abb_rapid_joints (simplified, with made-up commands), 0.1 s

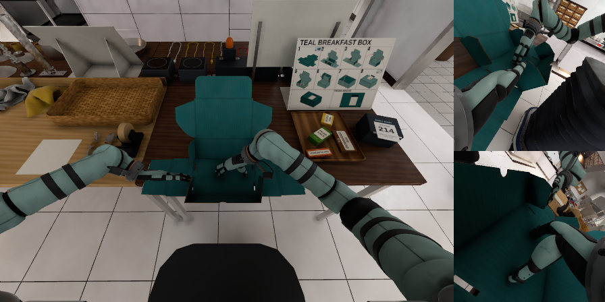R joints 39 26 -39 98 89 -86 -16, 419 -17 793, 1 4 -100, -1 100 4, 81, tips 13 -11 102, 18 89 104, 3 90 105. L joints 29 65 -44 104 144 -74 13, 317 180 844, -76 -45 -47, -60 77 23, 24, tips 46 -87 63, 22 -118 85, 4 -131 82. Torso joints 236. Base. Head 0 47. Camera 138 1 1350, 57 0 -82, 0 -100 0
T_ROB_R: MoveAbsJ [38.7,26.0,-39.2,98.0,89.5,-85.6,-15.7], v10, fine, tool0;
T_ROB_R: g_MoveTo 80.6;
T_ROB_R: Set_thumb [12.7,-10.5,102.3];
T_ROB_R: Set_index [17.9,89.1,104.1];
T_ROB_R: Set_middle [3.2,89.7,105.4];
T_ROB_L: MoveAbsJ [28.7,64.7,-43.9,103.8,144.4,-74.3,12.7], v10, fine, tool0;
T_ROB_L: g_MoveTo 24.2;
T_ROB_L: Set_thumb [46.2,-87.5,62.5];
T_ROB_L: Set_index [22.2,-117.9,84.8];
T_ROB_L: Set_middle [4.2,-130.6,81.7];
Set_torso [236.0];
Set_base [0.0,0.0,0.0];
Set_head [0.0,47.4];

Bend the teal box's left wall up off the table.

T_ROB_R: MoveAbsJ [38.1,25.7,-39.1,97.3,89.1,-84.9,-16.6], v30, fine, tool0;
T_ROB_R: g_MoveTo 72.8;
T_ROB_R: Set_thumb [14.6,-5.6,103.6];
T_ROB_R: Set_index [17.9,89.4,104.1];
T_ROB_R: Set_middle [3.3,86.7,105.4];
T_ROB_L: MoveAbsJ [20.3,69.3,-38.7,108.5,139.7,-65.8,7.2], v400, fine, tool0;
T_ROB_L: g_MoveTo 23.1;
T_ROB_L: Set_index [22.2,-120.9,81.7];
T_ROB_L: Set_middle [3.2,-127.6,86.7];
